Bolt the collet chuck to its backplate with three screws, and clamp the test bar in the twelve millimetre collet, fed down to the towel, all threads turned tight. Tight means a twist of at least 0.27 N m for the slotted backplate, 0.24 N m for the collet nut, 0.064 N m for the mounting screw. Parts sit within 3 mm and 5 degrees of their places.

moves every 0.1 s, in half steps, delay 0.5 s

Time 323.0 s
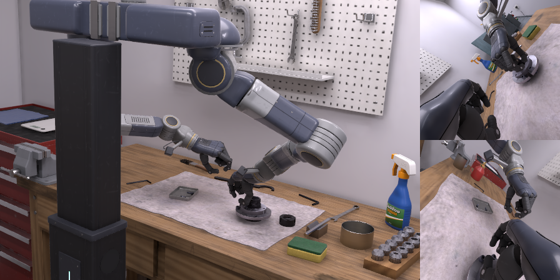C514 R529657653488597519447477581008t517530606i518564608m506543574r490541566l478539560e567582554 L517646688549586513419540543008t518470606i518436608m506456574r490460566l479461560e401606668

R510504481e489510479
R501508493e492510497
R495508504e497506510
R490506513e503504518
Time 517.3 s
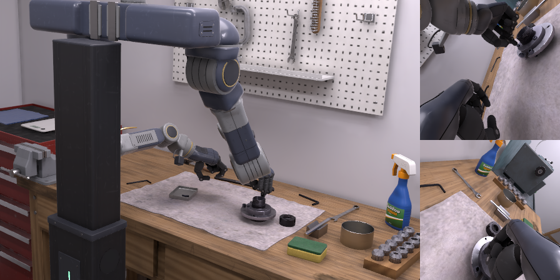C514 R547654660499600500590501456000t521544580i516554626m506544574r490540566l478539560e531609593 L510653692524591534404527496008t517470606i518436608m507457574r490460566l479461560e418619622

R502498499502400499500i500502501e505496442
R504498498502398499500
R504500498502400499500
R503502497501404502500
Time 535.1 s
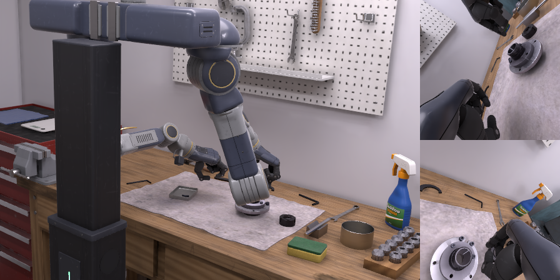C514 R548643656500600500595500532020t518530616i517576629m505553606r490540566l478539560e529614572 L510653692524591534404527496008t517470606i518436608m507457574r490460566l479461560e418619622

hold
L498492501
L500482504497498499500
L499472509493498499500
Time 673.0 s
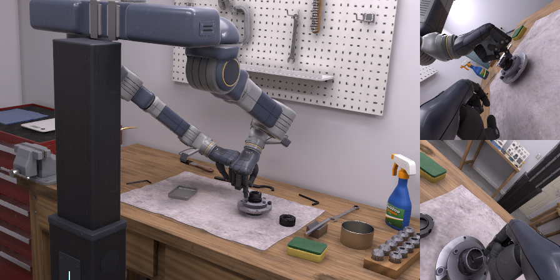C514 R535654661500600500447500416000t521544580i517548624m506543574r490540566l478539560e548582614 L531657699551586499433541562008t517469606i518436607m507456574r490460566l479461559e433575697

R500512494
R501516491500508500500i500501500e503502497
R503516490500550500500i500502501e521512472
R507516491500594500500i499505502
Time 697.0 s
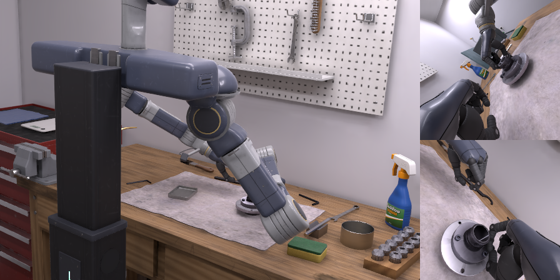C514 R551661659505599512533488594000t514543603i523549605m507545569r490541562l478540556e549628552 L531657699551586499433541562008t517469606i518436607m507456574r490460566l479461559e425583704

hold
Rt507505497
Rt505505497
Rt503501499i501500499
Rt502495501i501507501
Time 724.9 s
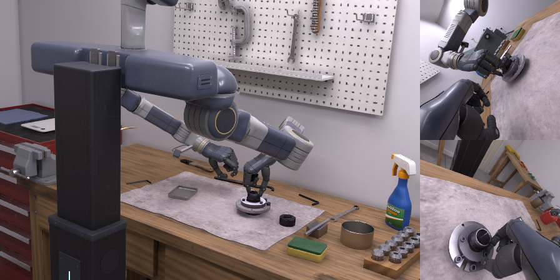C514 R544657672501600500403501477006t515532625i515561625m506544574r490540566l478539560e560600607 L525655703551586499433541562008t517469606i518436607m507456574r490460566l479461559e420581704

Rt501512497i502489496m500500499r500500499l500500499
Ri502490496m500500497r500500497l500500498
Rl501500497
Rm500500497
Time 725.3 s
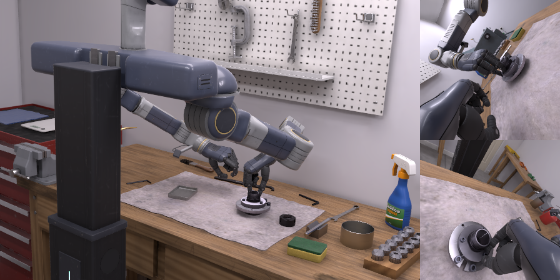C514 R544656672501600500403501477002t515535625i515559627m506544574r490540566l478539560e560600607 L525655703551586499433541562008t517469606i518436607m507456574r490460566l479461559e420581704

R500504496500504500500r500501498
R498504496500516500500
R498504496500528500500l500501499
R500504496500534500500
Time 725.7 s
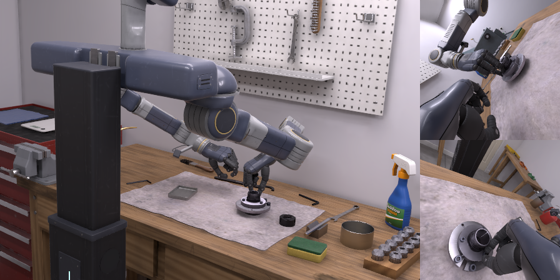C514 R544656672501600500403501477000t514537625i516555625m506544572r490540564l478539558e560600607 L525655703551586499433541562008t517469606i518436607m507456574r490460566l479461559e420581704

R500504496500536500500e512514467
R498504496501536502500
R498504496501536502500
R498504496500536500500t504508498
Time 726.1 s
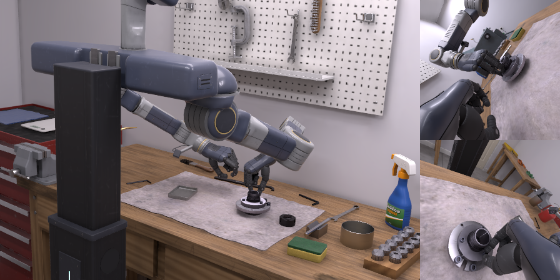C514 R544656672501600500402501482000t514537624i516555625m506544570r491541562l479539557e560601606 L525655703551586499433541562008t517469606i518436607m507456574r490460566l479461559e420581704

R498504496498536501500
R499504498498536501500
R501506497500536500500t502506498e502516467
R500508496500536500500t502507498i501494498m500500499
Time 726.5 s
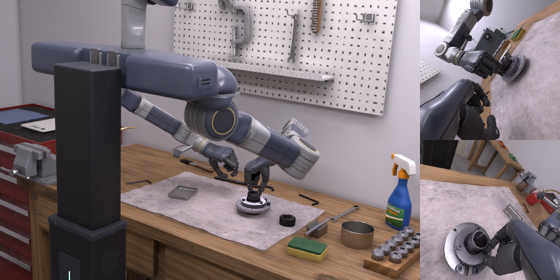C514 R544656672501600500400501508000t513538624i517555625m506544570r491541562l479540556e563604598 L525655703551586499433541562008t517469606i518436607m507456574r490460566l479461559e420581704

R500508496500536500500t502508498i501493498m500500498r499500499l500500499
R501506497500536500500t502508497i501492497
R499506498500536500500t502509496i501490496m500500498r500500498l500500498
R498508496500536500500t503511496i502489496r500501498e499512470
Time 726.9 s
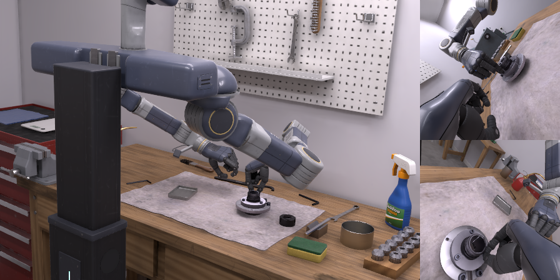C514 R544656672501600500406501534000t514541623i517552624m506544570r491541562l479540556e564608591 L525655703551586499433541562008t517469606i518436607m507456574r490460566l479461559e420581704

R500508496500536500500t503512496i502489496m500500498
R503506497498536501500t503513495i502488495r500501499l500501499
R500506496498534501500t503514495i502487494r500501499
R500508496500522500500t503515494i502486493m500500499l500501499
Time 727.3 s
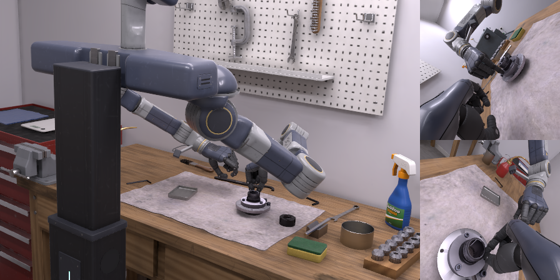C514 R544656672500600500421500561000t514542623i517552624m506544568r490541561l479540555e564613582 L525655703551586499433541562008t517469606i518436607m507456574r490460566l479461559e420581704

Rt504516494i502485493m500501498r500500498
Rt504517493i502484492l500500499
Rt505518492i503483492r500500498l500500499
R498506496t504519492i501482491
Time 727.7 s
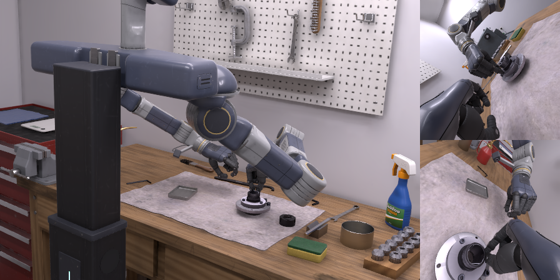C514 R544656672500600500437500578000t513542623i517551624m506544566r490542559l478541554e563615578 L525655703551586499433541562008t517469606i518436607m507456574r490460566l479461559e420581704

R499502498t504520491i501481490r499500500l501500500
R501496497t505521491i502480490m500499501r500500501
R502482499500504500500t505522490i502479489l501500501
R502464499504508500500t505521490r500500501
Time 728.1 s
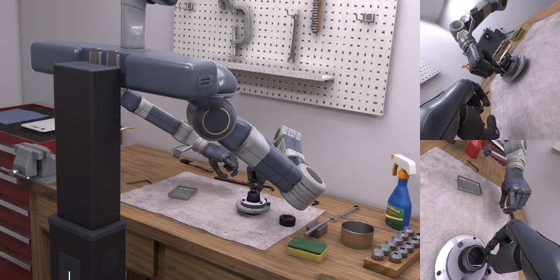C514 R544656672500600500445500583000t513543623i519550624m506545564r490542557l478541552e563616575 L525655703551586499433541562008t517469606i518436607m507456574r490460566l479461559e420581704

R500450496509512501500t505511495i501488494m500500503r500499502l501500501
R501442493512518502500t504492500i499508500m500500506r500499504l500499502
R511444489517524504500t503479502i497521501m500500506r500497505l500499503e502502467
R524454486519528505500t502479502i498521502m500501504
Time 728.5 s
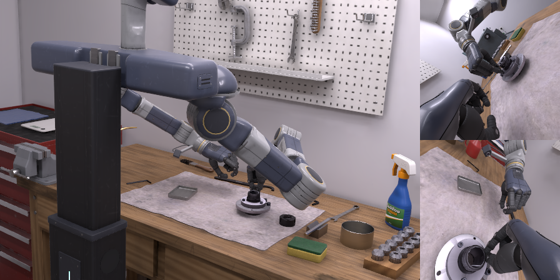C514 R545655672500600500445500584000t512544623i518551624m506544564r490542557l478541552e563616576 L525655703551586499433541562008t517469606i518436607m507456574r490460566l479461559e420581704

R540468482519530505500m500500502r500499503
R553480481519528505500t500494500m500500502r500500502l500500502
R563486479519528505500
R565488478519528503500m500500502r500501502l500500502
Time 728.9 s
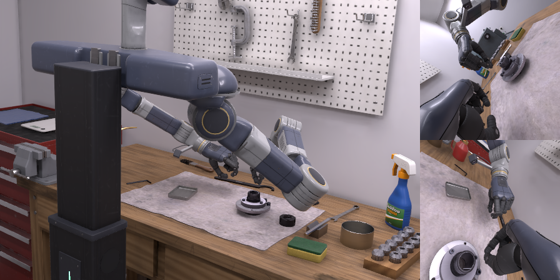C514 R545644672499600507455493589000t514540623i517554624m506544569r490541560l479541554e564615573 L525655703551586499433541562008t517469606i518436607m507456574r490460566l479461559e420581704

R565490478519528503500
R565490478519530503500e469522467
R565488478519530505500l500499501
R565488478521528504500
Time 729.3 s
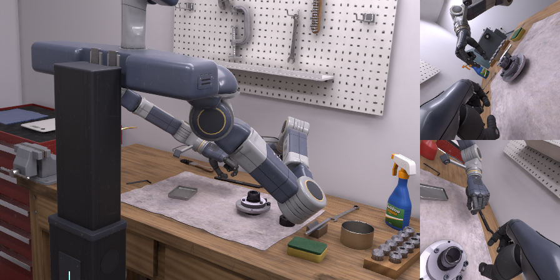C514 R555638669499597523476478595022t515521624i515572626m506544573r490539564l478540557e560620562 L525655703551586499433541562008t517469606i518436607m507456574r490460566l479461559e420581704

R565490478520528502500
R563490479519530503500l501500501
R563490479519530505500
R563490479519528503500e479514496
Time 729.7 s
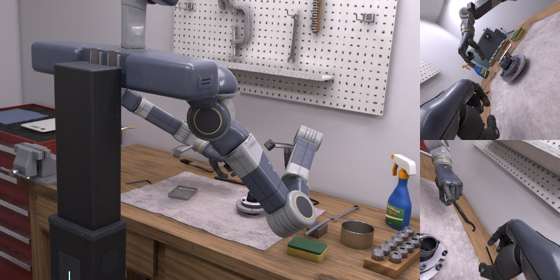C514 R570635665502593536499464593022t515521624i515573626m506544574r490540566l478540558e553626554 L525655703551586499433541562008t517469606i518436607m507456574r490460566l479461559e420581704

R556492479517526504500e484510498
R549492482514524503500
R536494488512518502500
R520496492507510501500
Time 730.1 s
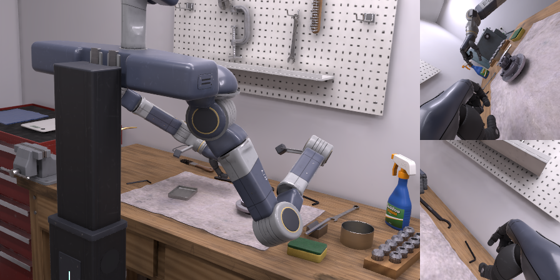C514 R585633661509587549520450584022t515521624i515573626m506544574r490540566l479539559e545631550 L525655703551586499433541562008t517469606i518436607m507456574r490460566l479461559e420581704

R509496494
hold
hold
hold
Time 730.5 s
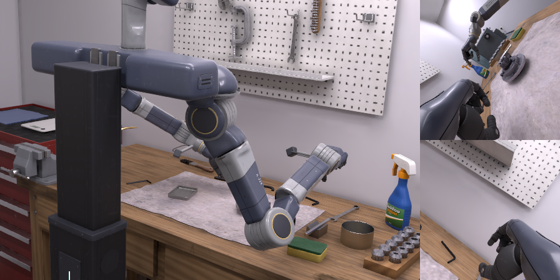C514 R598631657516581557537442572022t515521624i515573626m506544574r490540566l479540560e541634550 L525655703551586499433541562008t517469606i518436607m507456574r490460566l479461559e420581704

hold
hold
R496498502
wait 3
L499498498
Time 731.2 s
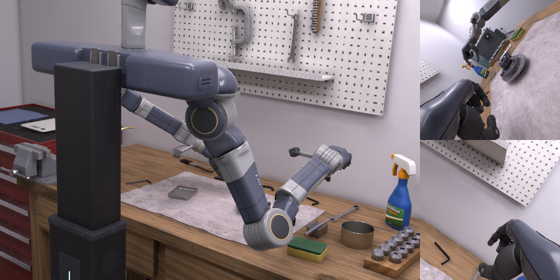C514 R600631657517580558539440570022t515521624i515573626m506544574r490540566l479540560e540634550 L525655703551586499433541562008t517469606i518436607m507456574r490460566l479461559e420581704

L507496497501498497500
L524490495501494493500
L539484491500490489500
L553476487501484487500
L564470487502480484500
L568466487500476483500e519528492
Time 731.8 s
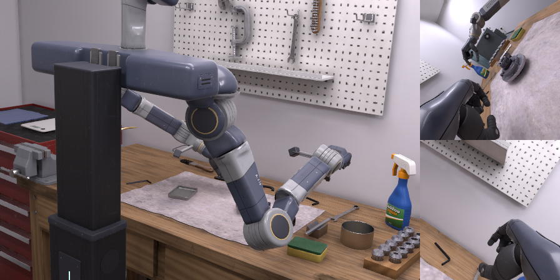C514 R600631657517580558539440570022t515521624i515573626m506544574r490540566l479540560e540634550 L525655703551586499433541562008t517469606i518436607m507456574r490460566l479461559e420581704

L569462485498472484500e522532491
L568460486497468486500e521540487
L561462486494466490500e524546484
L550468486491464495500
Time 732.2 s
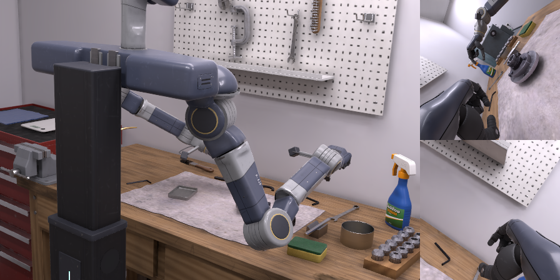C514 R600631657517580558539440570022t515521624i515573626m506544574r490540566l479540560e540634550 L534652702557582504431545557008t517469606i518436607m507456574r490460566l479461559e422585704

L538476482487464501500
L524482479485466506500e524550475
L512492476482468514500e521552472
L500502468480474521500e523548471
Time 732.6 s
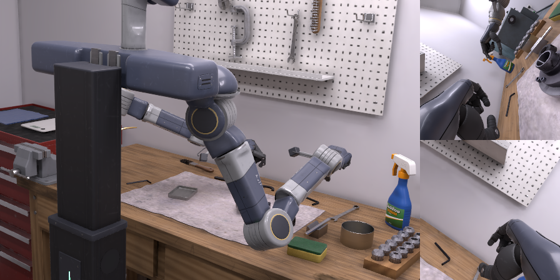C514 R600631657517580558539440570022t515521624i515573626m506544574r490540566l479540560e540634550 L550644699564575515427554541008t517469606i518436607m507456574r490460566l479461559e427591702

L489510461481480523500e520544470
L479514459480484525500e518540471
L471516456481488527500e517536472
L468514453481494527500e515532474
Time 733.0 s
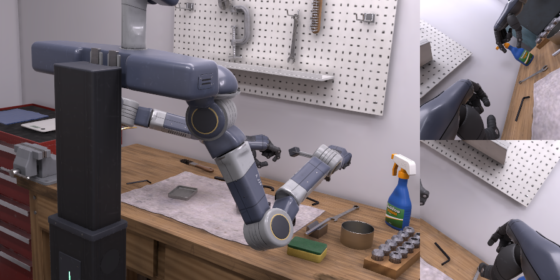C514 R600631657517580558539440570022t515521624i515573626m506544574r490540566l479540560e540634550 L559638696558578525419556515008t517469606i518436607m507456574r490460566l479461559e432601698

L466512453482498525500e512526476
L466512458484502524500e511522478
L470510463487502520500e510518481
L475506469491502515500e507514486
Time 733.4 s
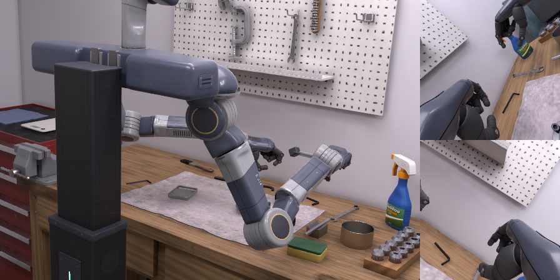C514 R600631657517580558539440570022t515521624i515573626m506544574r490540566l479540560e540634550 L556641687537591518408539492008t517469606i518436607m507456574r490460566l479461559e437613689

L480502478494504511500e505508491
L487500488496502506500
hold
L496500500
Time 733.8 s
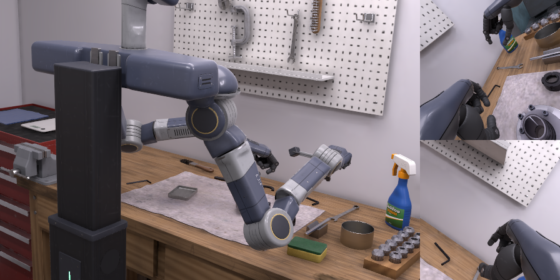C514 R600631657517580558539440570022t515521624i515573626m506544574r490540566l479540560e540634550 L549645677519598506403520487008t517469606i518436607m507456574r490460566l479461559e439619684

hold
hold
hold
hold
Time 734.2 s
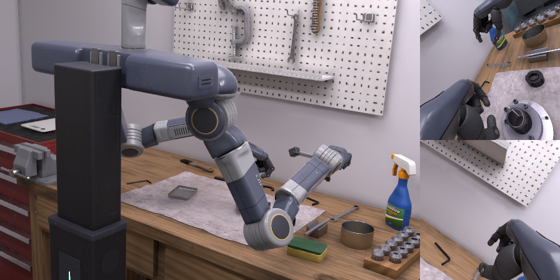C514 R600631657517580558539440570022t515521624i515573626m506544574r490540566l479540560e540634550 L545646672512599502402513488008t517469606i518436607m507456574r490460566l479461559e439620683

hold
L496498502
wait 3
L497508499500502500500t501499500i500501500
L497522499t501496499i501503499m500500498r500499498l500500499
L497536499500502500500t500499500i500501500m499500500r499500500l499500500
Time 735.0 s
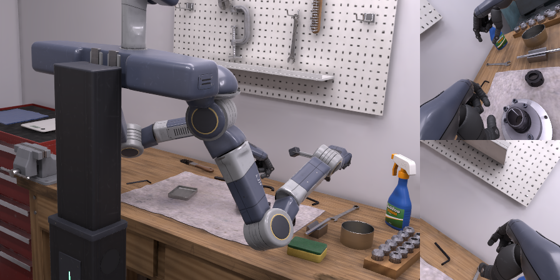C514 R600631657517580558539440570022t515521624i515573626m506544574r490540566l479540560e540634550 L545646673512599502402512488008t517469606i518436607m507456574r490460566l479461559e439620683

L498544501500504500500t500501501r500500501l500500501
L498544501l500500501
L497536499500502500500
L497524499
L497514499
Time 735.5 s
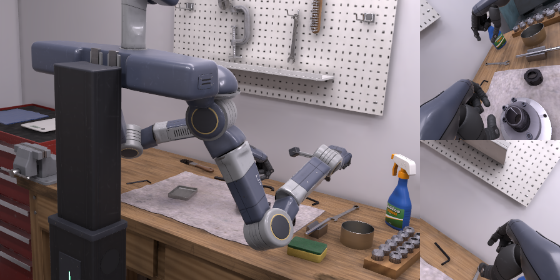C514 R600631657517580558539440570022t515521624i515573626m506544574r490540566l479540560e540634550 L545648673512599501401512489006t518468606i518437607m507456574r490460565l479461559e438621682

L497506499
hold
hold
L497500499
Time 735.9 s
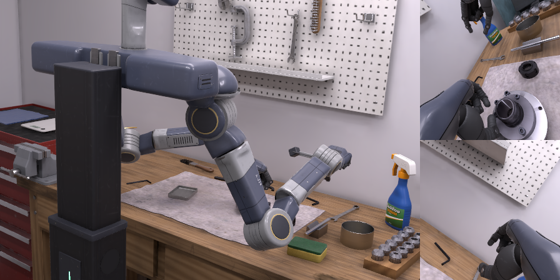C514 R600631657517580558539440570022t515521624i515573626m506544574r490540566l479540560e540634550 L545658673512599501401512491007t518469607i518437607m506456574r490460566l478461560e437624680

L497502499
L497506499499500498500
L498508501
L498508501
hold
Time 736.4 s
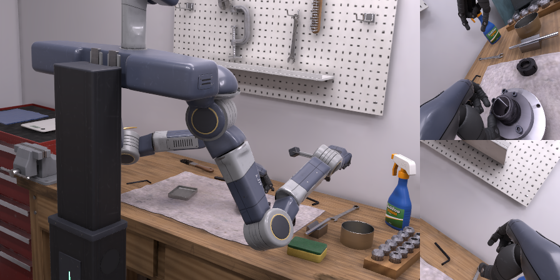C514 R600631657517580558539440570022t515521624i515573626m506544574r490540566l479540560e540634550 L545660673512599501401512491007t518469607i518437607m506456574r490460566l478461560e436625679

L497504499
Lt500496500i500504500
Lt500495500
Li500505501
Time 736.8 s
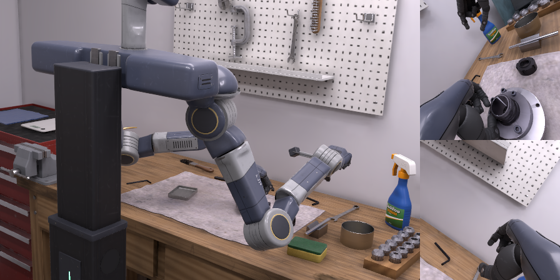C514 R600631657517580558539440570022t515521624i515573626m506544574r490540566l479540560e540634550 L545661673512599501401513491007t518469607i518437607m506456574r490460566l478461560e436626679

Lt500503501i501505500
Li501505500
Li501506500
Lt500499500i500503498
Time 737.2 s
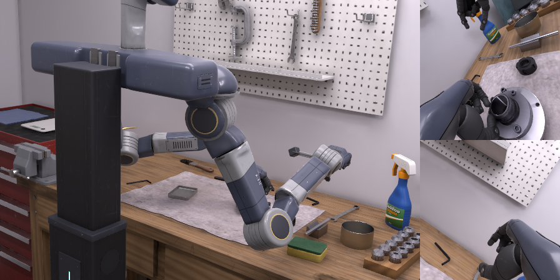C514 R600631657517580558539440570022t515521624i515573626m506544574r490540566l479540560e540634550 L545661673513599501401513491005t518468606i518438607m506456574r490460566l478461560e436626679

Lt502489495i502510493m500500497r500500497l501500498
R496498500 Lt502481490i503515488
Lt503480488i503517487m501500497r500500497l501500497
Lt502479487i502520486m501500497r500500497l501500497
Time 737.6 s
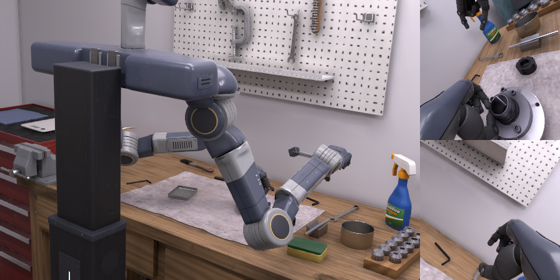C514 R600631657517580558539440570022t515521624i515573626m506544574r490540566l479540560e540634550 L545661673513599501401513491001t517466605i519443608m506456574r490460566l478461560e436626679

Lt503479487m500500497r500500497
L498502501500502500500m500500497r500500497l500500498
L498502501500516500500i504520485m500500497r500500497l500500498
L498502501500530500500
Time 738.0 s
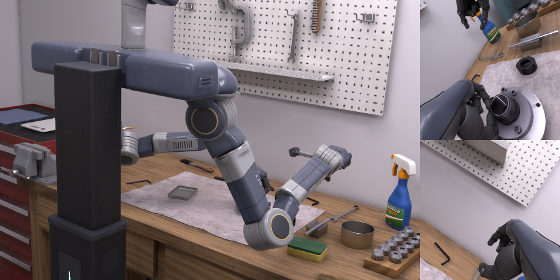C514 R600631657517580558539440570022t515521624i515573626m506544574r490540566l479540560e540634550 L545661673513599501401513491000t518465605i520445608m506456571r490460564l479461558e436626679

L498504501500538500500m500500497r499499498l500499498
L498504501500540500500
L499502498500538500500
L499502498500538500500m500499498r500499498l500499498e517478515
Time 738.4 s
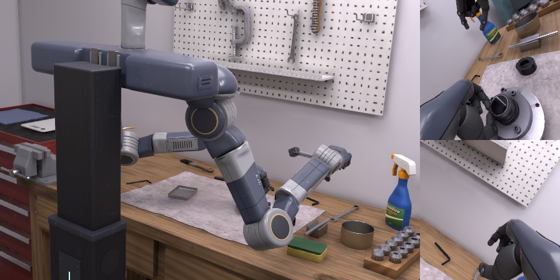C514 R600631657517579558539440570022t515521624i515573626m506544574r490540566l479540560e540634550 L545661673513599501401513491000t517465606i519445608m506456568r491460561l479461555e436625679

L497502499500540500500
L497502499500540500500
L498504496500540500500r500498499l500499500
L498502496500536500500
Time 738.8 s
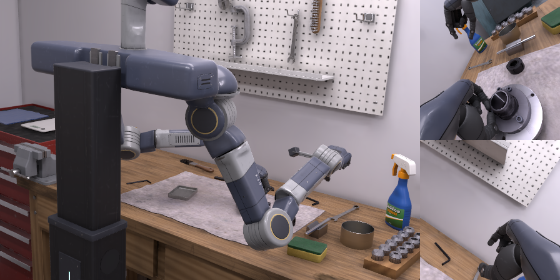C514 R600631657517580558539440570022t515521624i515573626m506544574r490540566l479540560e540634550 L546661673512599497402513517000t519465606i519445608m507456565r490460558l479460553e437621683

L497502497499522498500
hold
L497502497500504500500
hold
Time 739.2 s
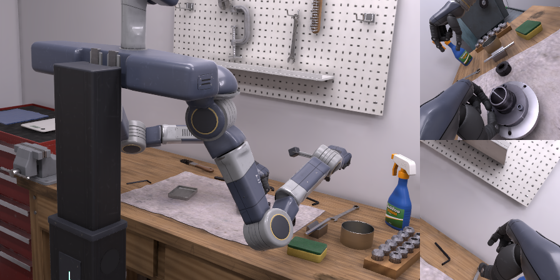C514 R600631657517580558539440570022t515521624i515573626m506544574r490540566l479540560e540635550 L546661673511599494411512544000t520464606i519445608m507455563r490459556l478459551e441617685

hold
L497504497500494500500t499484490i503516489
L495504498500486500500t499494497i501506497
L495504498501476502500t500501500i500499500
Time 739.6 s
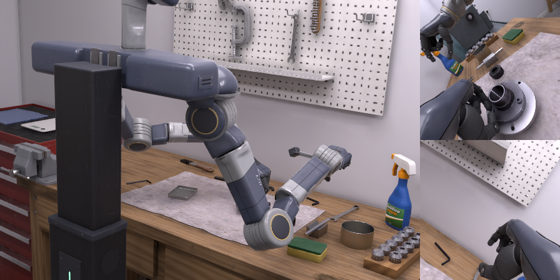C514 R600631657517580558539440570022t515521624i515573626m506544574r490540566l479540560e540635550 L546661673511599492420513558000t520464606i519445608m507455563r490457556l478458551e445615685

L497504497501468502500t500502500i499498500e477508503
L496502495500466500500t501504501i500497500
L496502495500466500500t501505502i500496500
L497502497500466500500t499507502i499493500m500501505r500502504l501502502
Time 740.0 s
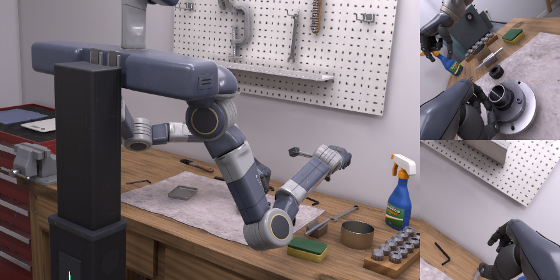C514 R600631657517580558539440570022t515521624i515573626m506544574r490540566l479540560e540635550 L546661673510599492419513558000t520464606i519445608m507455563r490457556l478458551e445615685

L497502497500466500500t498506501m500501506l500501503
L497504497500464500500t498506502i500497500m500500506r500502507l500502505
L495502498500464500500m500500506l500501503
L493500499500468500500t499504502m500500505r500500504
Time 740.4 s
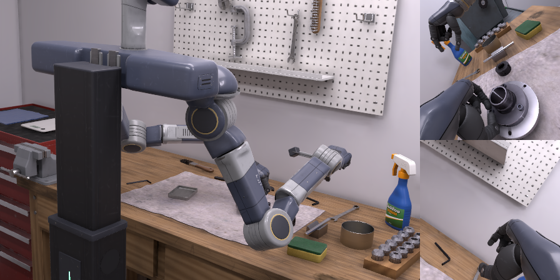C514 R600631657517580558539440570022t515521624i515573626m506544574r490540566l479540560e540635550 L546661673511599495409512539002t520466605i518443608m507455563r490457556l478458551e440617685

L494502500500472500500r500500502l501500502e496510491
L496502500500482500500m500500502r500500502
L496504500500492500500r500500502
Lt501502501l500500502
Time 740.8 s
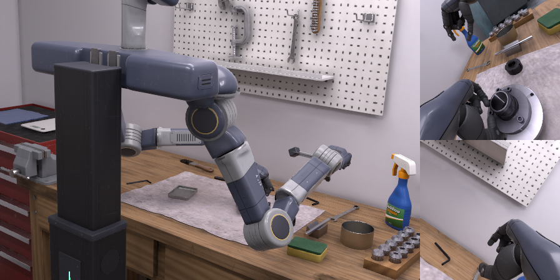C514 R600631657517580558539440570022t515521624i515573626m506544574r490540566l479540560e540634550 L546661672512599498402512514009t518471605i518436608m507456569r490459560l478460554e437620684

L497504499500498500500
Lt501499501i500505499
Lt501497501
Lt501496501i500505500
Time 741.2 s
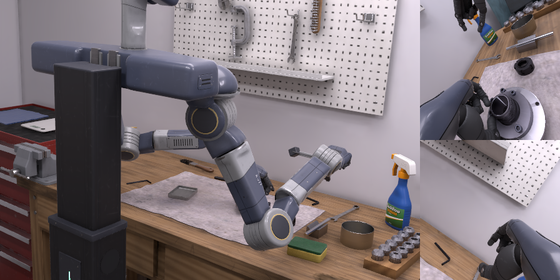C514 R600631657517580558539440570022t515521624i515573626m506544574r490540566l479540560e540634550 L546661673512599500401512494011t516472606i518436608m507456574r490460565l479461557e436623682

Lt501496500i501505500
Lt501496500i501505500
Li500505500
Lt500500501i500502500
